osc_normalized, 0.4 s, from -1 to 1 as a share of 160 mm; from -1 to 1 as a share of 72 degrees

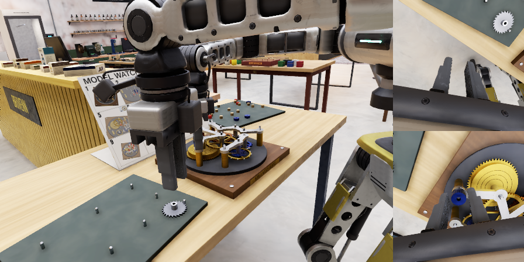R 513 -14 98, 0 0 -100, 9 -100 0, 30. L 548 265 167, 0 0 -100, -40 -92 0, 22. Base. Camera 506 600 363, 1 -93 -36, -100 1 -7

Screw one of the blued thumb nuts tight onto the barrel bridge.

[0.004, -0.002, 0.000, 0.001, 0.000, 0.498, 0.45, 0.000, 0.000, 0.000, 0.000, 0.000, 0.000, 0.60, 0.000, 0.000, 0.000]
